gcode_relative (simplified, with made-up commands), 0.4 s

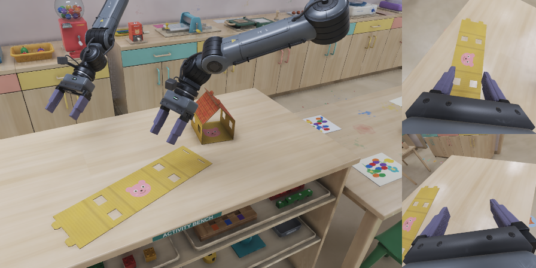R 745 -112 927, 76 31 -57, 35 -94 -4, 94. L 582 198 925, 64 4 -77, 6 -100 0, 62. Base. Camera 1028 816 1419, -58 -61 -54, -73 68 3

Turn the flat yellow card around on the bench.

T1 G91 G1 X0.0 Y0.4 Z-34.8
T2 G91 G1 X0.3 Y0.2 Z-34.9
